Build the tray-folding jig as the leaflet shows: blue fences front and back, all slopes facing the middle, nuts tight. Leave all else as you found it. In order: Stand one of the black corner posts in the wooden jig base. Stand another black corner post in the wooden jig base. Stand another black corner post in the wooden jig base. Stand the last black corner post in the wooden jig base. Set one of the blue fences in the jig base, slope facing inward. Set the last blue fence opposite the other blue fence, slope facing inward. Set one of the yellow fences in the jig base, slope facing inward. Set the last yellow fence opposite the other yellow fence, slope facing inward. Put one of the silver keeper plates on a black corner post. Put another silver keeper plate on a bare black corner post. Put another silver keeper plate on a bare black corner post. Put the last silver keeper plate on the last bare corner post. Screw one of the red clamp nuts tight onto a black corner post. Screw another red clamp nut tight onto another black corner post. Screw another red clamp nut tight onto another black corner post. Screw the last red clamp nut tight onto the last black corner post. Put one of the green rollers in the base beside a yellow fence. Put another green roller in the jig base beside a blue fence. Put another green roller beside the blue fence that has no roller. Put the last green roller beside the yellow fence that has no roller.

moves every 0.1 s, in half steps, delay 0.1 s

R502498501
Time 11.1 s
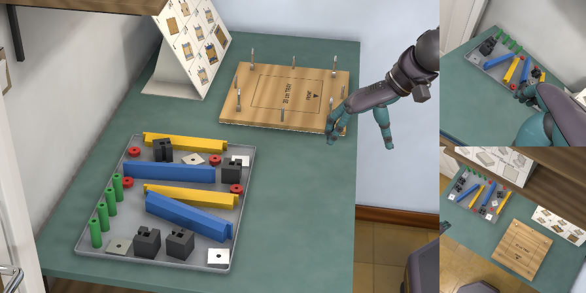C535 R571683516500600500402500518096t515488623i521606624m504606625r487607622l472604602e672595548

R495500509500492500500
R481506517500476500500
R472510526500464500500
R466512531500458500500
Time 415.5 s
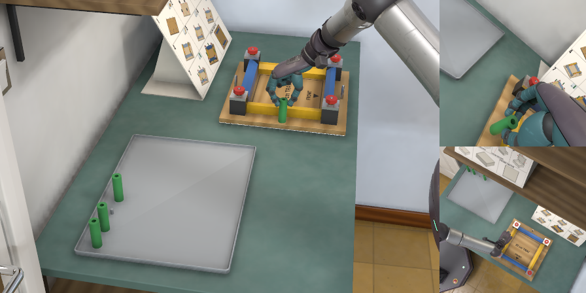C535 R543718615498600500402498520018t515531624i524564625m505563624r490543556l478542551e576617541

Ri500504500m501505501r500499505l500499504
Rr500499503l501498504
Rr500500502l501499504
R501496498r500500502l501499504
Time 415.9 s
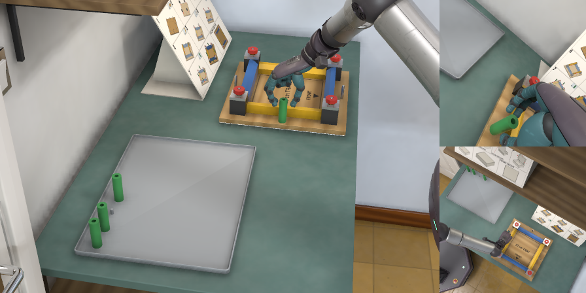C535 R543718615498600500402498520033t515523624i524571625m506571625r490541560l478540555e576617541

R501480498r500500502
R501456496r500500502e499482485
R484442480r500500502l500500501e492468468
R452446449r500500502e480462447
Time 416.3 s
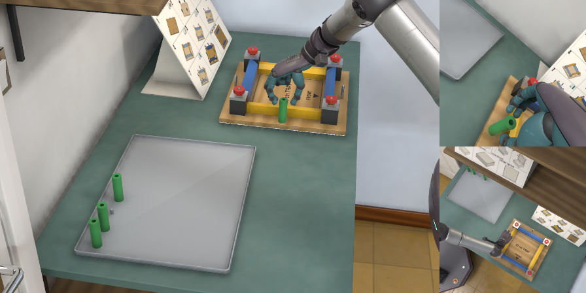C535 R543717615498600500402498520033t515523624i524571625m506570625r490541563l479539559e577615540

R423462423r500500502e470462433
R406480404
R401490400r500499501
R400496398
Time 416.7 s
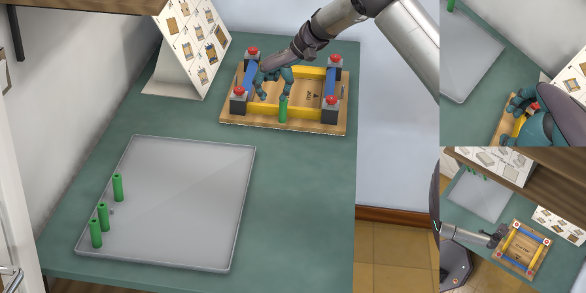C535 R533709604498600500402498520033t515523624i524571625m506570625r490541565l478539559e573609530

R400498398r500500501
R398498397500498500500e467490429
R400498398e465496431
R397498399
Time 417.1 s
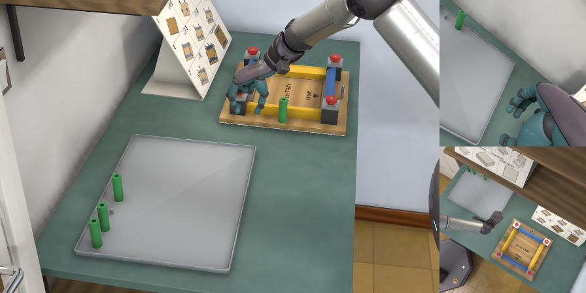C535 R515708587498600500402498520033t515523624i524571625m506570625r490540566l478539559e568605518

R399498399
R399498399500500500500
R399498399
R399498399e467518431
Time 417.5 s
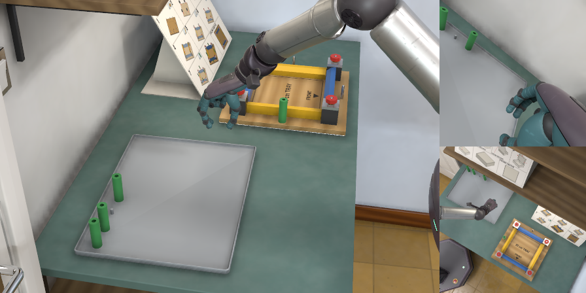C535 R498708570498600500402499519033t515523624i524571625m506570625r490540566l478539559e563605507

R398500397
R400500398
R399498399500500500500
R399498399
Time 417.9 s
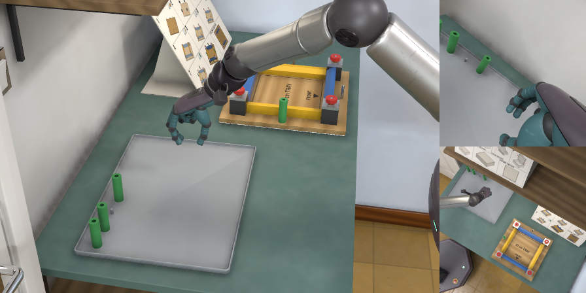C535 R481708553499600500402499519033t515523624i524571625m506570625r490540566l478539559e557608496

R399498399e463550430
R399498399
R399498399501500498500
R399498399
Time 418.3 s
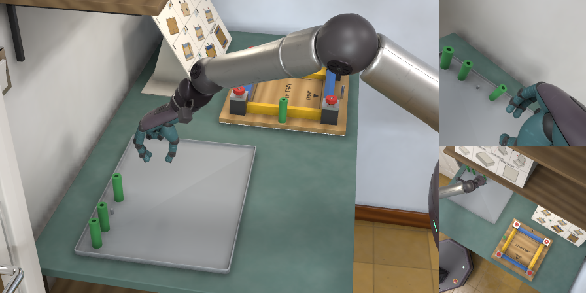C535 R463708536499600500402499519033t515523624i524571625m506570625r490540566l478539559e551616484

R399502399
R401504402
R414516413
R436532435
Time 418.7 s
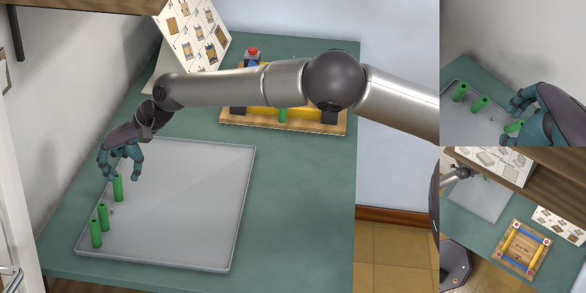C535 R446709519501600500402500519033t515523624i524571625m506570625r490540566l478539559e546628475

R463538460
R483526481
R496510494499498502500
hold
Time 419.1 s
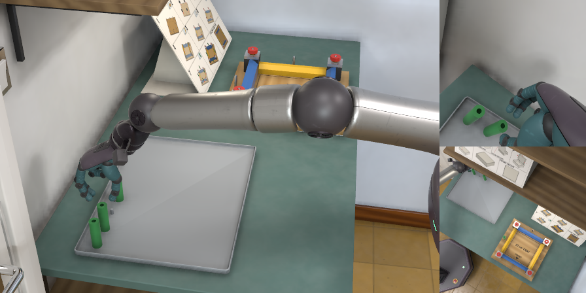C535 R437714510501600500402500519033t515523624i524571625m506570625r490540566l478539559e543638474

hold
hold
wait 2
R503498503
R504498506
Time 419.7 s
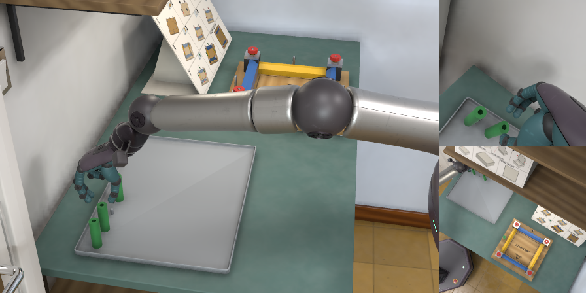C535 R437714510500600500402500518033t515523624i524571625m506570625r490540566l478539559e543638474

hold
hold
hold
R504516501e495518496
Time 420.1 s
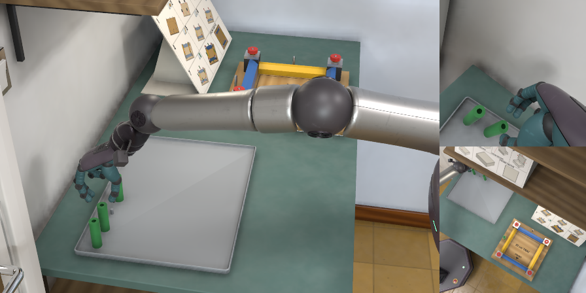C535 R437714510500600500402500518033t515523624i524571625m506570625r490540566l478539559e543638474

R504532501500502500500
R504542501
R501538503
R501524503
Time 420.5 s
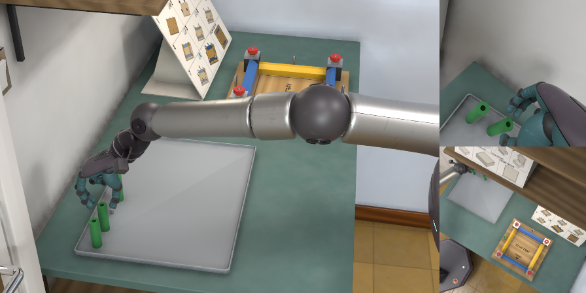C535 R437719510500600500402500519033t515523624i524571625m506570625r490540566l478539559e542641474

hold
R504502501
hold
hold
